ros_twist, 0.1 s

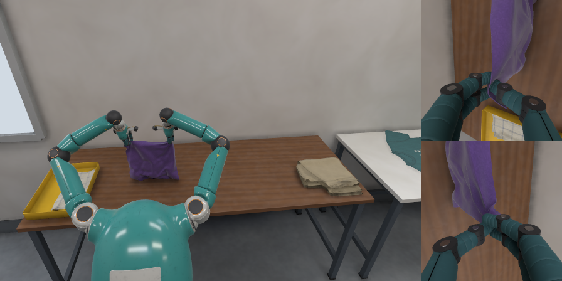R 571 -106 1087, 47 1 -88, 88 1 47, 0, tips 0 -6 144, 12 -5 143, -12 4 148. L 565 119 1088, 48 -10 -87, -88 -1 -48, 0, tips 0 4 146, 12 -4 148, -12 -4 146. Base. Camera -756 -212 1877, 85 -8 -52, -9 -100 0

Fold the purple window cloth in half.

right_twist: {linear: {x: -0.014, y: 0.007, z: -0.053}, angular: {x: 0.00, y: 0.08, z: 0.00}}
right_gripper: {position: 0.000}
right_thumb: {thumb_x: 0.000, thumb_y: 0.000, thumb_z: 0.000}
right_index: {index_x: 0.000, index_y: 0.000, index_z: 0.000}
right_middle: {middle_x: 0.000, middle_y: 0.000, middle_z: 0.000}
left_twist: {linear: {x: -0.010, y: -0.001, z: -0.046}, angular: {x: -0.09, y: 0.15, z: 0.00}}
left_gripper: {position: 0.000}
left_thumb: {thumb_x: 0.000, thumb_y: 0.000, thumb_z: 0.000}
left_index: {index_x: 0.000, index_y: 0.000, index_z: 0.000}
left_middle: {middle_x: 0.000, middle_y: 0.000, middle_z: 0.000}
cmd_vel: {linear: {x: 0.000, y: 0.000}, angular: {z: 0.00}}
